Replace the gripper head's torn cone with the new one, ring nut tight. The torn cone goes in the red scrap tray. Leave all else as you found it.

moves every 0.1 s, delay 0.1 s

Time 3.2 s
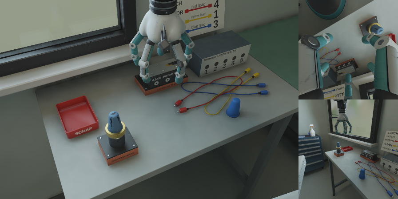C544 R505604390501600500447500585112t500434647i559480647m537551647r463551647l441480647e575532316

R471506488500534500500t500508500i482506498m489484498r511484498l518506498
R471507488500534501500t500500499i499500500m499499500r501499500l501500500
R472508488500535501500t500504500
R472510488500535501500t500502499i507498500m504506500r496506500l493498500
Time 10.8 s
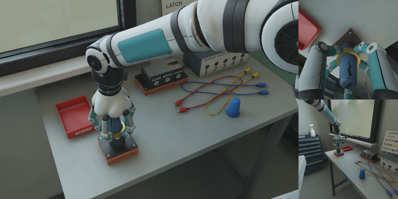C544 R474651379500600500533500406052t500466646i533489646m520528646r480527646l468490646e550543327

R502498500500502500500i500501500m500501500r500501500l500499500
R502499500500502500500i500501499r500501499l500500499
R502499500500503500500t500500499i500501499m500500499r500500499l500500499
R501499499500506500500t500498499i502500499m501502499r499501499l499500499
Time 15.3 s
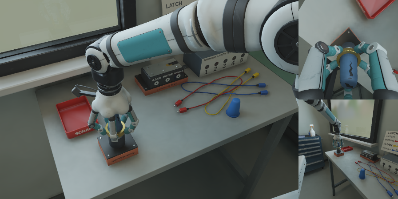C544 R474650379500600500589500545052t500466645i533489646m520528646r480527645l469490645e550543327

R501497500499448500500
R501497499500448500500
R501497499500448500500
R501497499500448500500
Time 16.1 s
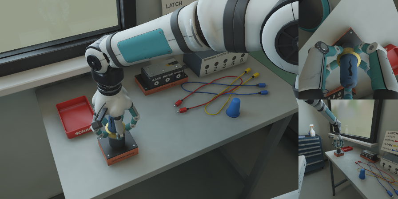C544 R474650379500600501455500590052t500466645i533490646m520528646r480527645l468490645e550543327

R501497498500447500500
R501497498500448500500
R501497498500448500500
R501497498500448500500
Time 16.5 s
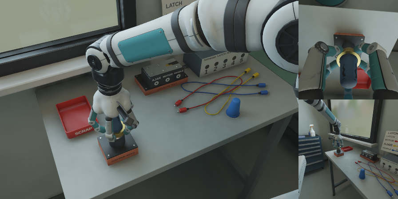C544 R474650379500600501405500532052t500466645i533490646m520528646r480527645l468490645e551542327

R502497498500448500500
R502497498500448500500
R502497498500448499500
R502497498500448499500
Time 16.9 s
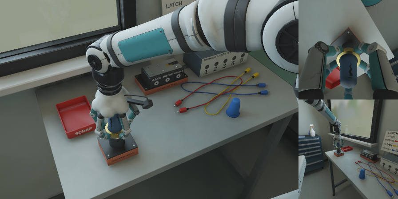C544 R474650379499600500410500456052t500466645i533490646m520528646r481528645l468490645e551542327

R502497498500448500500
R502497498500448500500i465510480m482469480
R502497498500448500500
R502497498500448500500
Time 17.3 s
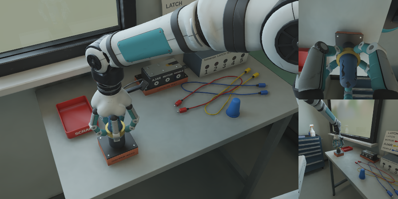C544 R474650379500600500468500405052t500466645i533489646m520528645r481527645l468490645e551542327

R503497499500448500500
R503497499500461500500
R502498499500482500500
hold
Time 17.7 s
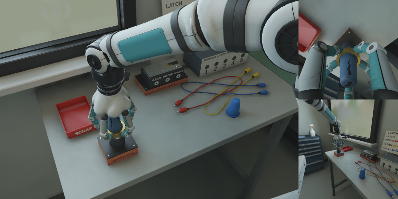C544 R474650379500600500530500405052t500466645i533489646m520527645r481527645l468490645e551542327

Rr519473482l532509482
Rt500524489i467511481m482471482r518474483l531508483
Rt500512496i483506493m491485494r509487494l516504494
R502497499500502500500t500499500i499500500m500499500r501500500l501500500
Ri500499500m500501500r501501500l499500500
R502498500500502500500i500500499r500501500
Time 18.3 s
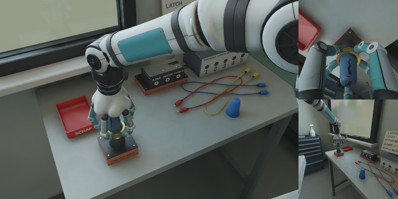C544 R474650378500600500531500405055t500464646i535488646m521528646r480528646l467489646e551542327

R502499500500502500500t500500499i500501499m500500499l500500499
R502499499500502500500i501501499m501501499r500501499l500500499
R502499499500505500500t500497499i503500500m502502499r499502499l498499499
R502499499500508500500t500497500m502502500r499503499
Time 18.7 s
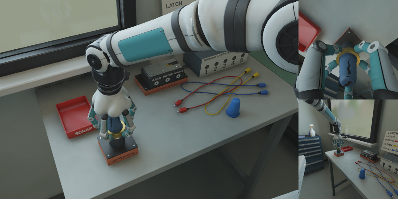C544 R474650378500600500528500404058t500462645i536488646m522529645r479529646l465489646e551542327

R502499500500520500500t500498500r499502500
R501499500500538500500t500501500
R501499499500549500500
R501499499500551500500
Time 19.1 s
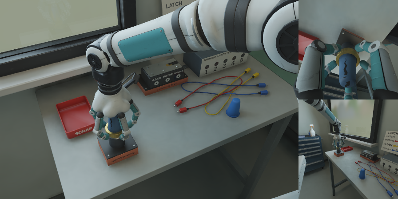C544 R474650379500600500487500401062t500461645i538488646m523531645r478532645l464488645e551542327

R501498499500551500500t500499501m500501501r499501501l499499501
R501498500500551500500
R501499500500551500500i501500501l499499501
R501499499500551500500t500499500m501501500r499501500l499500500
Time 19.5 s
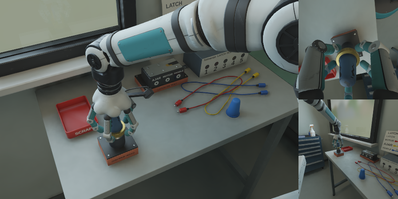C544 R474650379500600500422500438064t500460646i538488646m524532646r477533646l462487646e551542327

R501499499500552500500t500499500r499501500l499500500
R501499499500552500500i501500500m501501500
R502499500500551500500r499500500l499500500
R502499500500551500500l499500501
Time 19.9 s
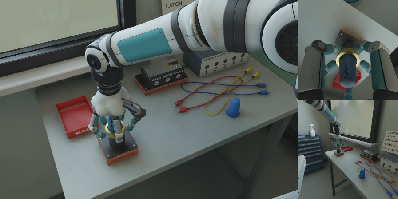C544 R474650378500600500401500510066t500459646i539487647m524533646r477533646l462487646e550543327

R501498499501551500500
R501498499501551500500
R501499499500551500500
R501499500500552501500m500501500
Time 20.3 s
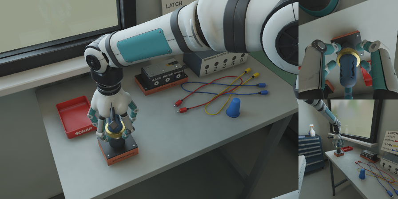C544 R474650378501600501436500577066t500459646i539487647m524533646r476533646l461487647e550542327

R501499500500552501500
R502499499500551500500
R502499499500551500500
R501499500500551500500
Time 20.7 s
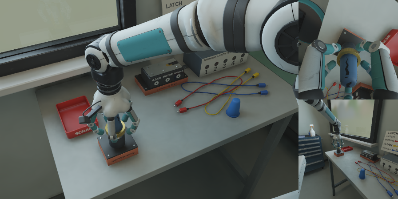C544 R474650379501600500508500600066t500459646i539487647m524534646r476533646l461487647e550543327

R501498500500551500500
R501499499500552500500
R501499499500552501500
R502499499500551500500
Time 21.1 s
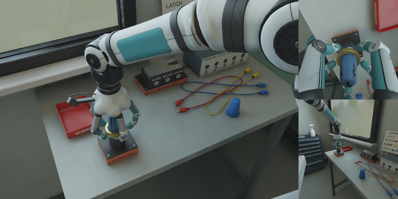C544 R474650379501600499575500566066t500459646i539487647m524534646r476533646l461487647e550543327

R502498499500551500500
R501499499501541500500
R501499500501521500500
R501499500500506500500
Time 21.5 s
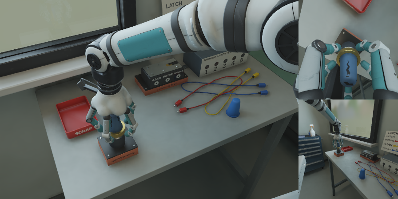C544 R474650379500600500600500507066t500459646i539487647m524534646r476533646l461487647e551543327

hold
hold
Rt500502500i497501500m499498500r501498500l504501499
R501499499500499500500t500505500i494502500m497495500r503495500l505502499
R501499499500498500500t500509500i491503500m495492500r505493500l505502500
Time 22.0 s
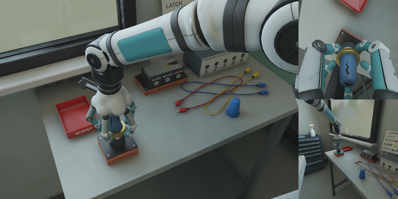C544 R474650379500600499600500505064t500460646i538488647m524533646r476532646l462488646e550543327

Rt500504500i495501500m497497500r502497500l504501500
R502498499500498500500t500499500i500499500m499499500r500501500l504501500
R502499499500493500500t500501500i498500500r501499500l501500500
R501499499500476500500t500512496i483505493m491487494r510487494l514505494
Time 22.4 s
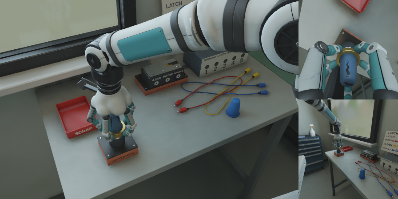C544 R474650379501600499600500509057t500463647i535489647m521530647r478530647l466489647e550543327

R501499499500458501500t500523491i469510485m483475486r518475486l527510487
R501499499500449501500t500529485i461512476m478468478r522469478l535512479
R502498499500448500500t500527486i462511478
R501498499500448500500i463511478r521470479
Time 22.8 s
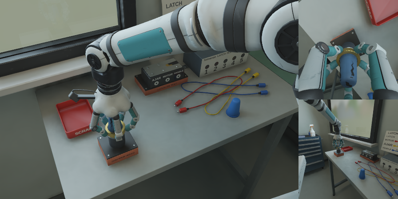C544 R474650379500600500576500565052t500466646i533490646m520528646r480528646l468490646e550543327

R501498499500448500500l534511480
R501498499500448500500
R501498499500448500500
R501498499500447500500
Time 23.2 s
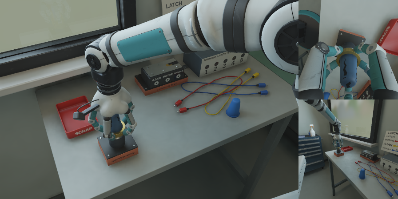C544 R474650379501600500509500600052t500466646i533490646m519528646r480528646l468490646e550543327

R501498499500447500500
R501498499500448500500m480468479r521469479
R501498499500448500500
R501498499500448500500
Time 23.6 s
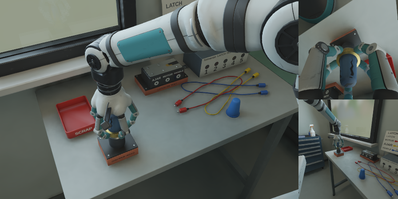C544 R474650379500600500435500576052t500466646i533490646m519528646r480528646l468490646e550543327

R501498499500448500500
R501498499500448500500
R501498499500448500500
R501498499500448500500m481468479
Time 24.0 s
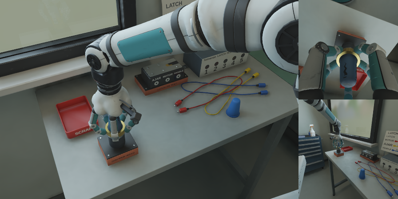C544 R474650379500600500400500509052t500466646i533490646m519528646r480528646l468490646e551542327

R502498499500448500500
R502498499500448500500
R501498499500448500500
R501498499500448500500
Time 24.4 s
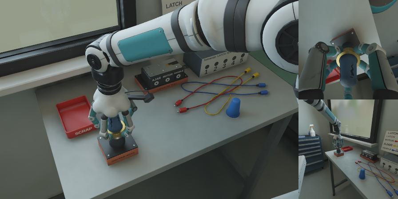C544 R474650379500600500423500436052t500466646i533490646m519528646r480528646l468490646e551542327

R502498499500448500500
R502498499500448500500m482467479l534512480
R502498499500448500500
R502498499500449500500
